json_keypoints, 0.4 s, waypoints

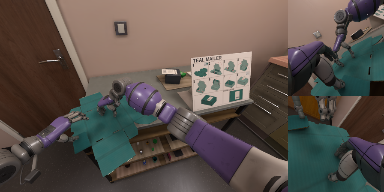R 593 73 857, 0 0 -100, 42 91 0, 56, tips 15 13 124, 21 84 125, 4 84 125, -12 86 122. L 497 181 908, 47 -38 -80, -62 51 -60, 71, tips 14 -5 124, 21 -91 126, 4 -91 125, -12 -92 122. Base. Head -14 40. Camera 171 -21 1312, 74 -19 -64, -25 -97 0
{"right": {"points": [593.0, 73.2, 977.2, 577.1, 38.5, 857.3, 609.1, 107.0, 857.1], "thumb": [15.0, 13.4, 124.4], "index": [21.1, 84.1, 125.0], "middle": [4.1, 83.9, 124.8], "ring": [-12.4, 86.1, 121.7]}, "left": {"points": [440.6, 225.7, 1003.5, 468.7, 203.8, 880.2, 524.9, 157.4, 935.0], "thumb": [14.0, -4.7, 124.3], "index": [21.0, -91.0, 125.5], "middle": [4.1, -90.7, 125.3], "ring": [-12.5, -91.7, 121.6]}, "base": [0.0, 0.0, 0.000], "head": [-0.250, 0.698]}

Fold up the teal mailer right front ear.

{"right": {"points": [592.4, 71.9, 969.3, 574.5, 34.0, 849.8, 609.0, 107.0, 848.7], "thumb": [14.9, 9.4, 124.3], "index": [21.1, 84.0, 125.2], "middle": [4.0, 84.2, 124.8], "ring": [-12.5, 85.9, 121.6]}, "left": {"points": [425.7, 246.7, 1009.9, 454.8, 218.7, 887.8, 506.1, 168.9, 946.5], "thumb": [14.1, -3.0, 124.3], "middle": [4.1, -90.6, 125.3], "ring": [-12.5, -91.5, 121.6]}, "base": [-0.1, 0.4, 0.000]}
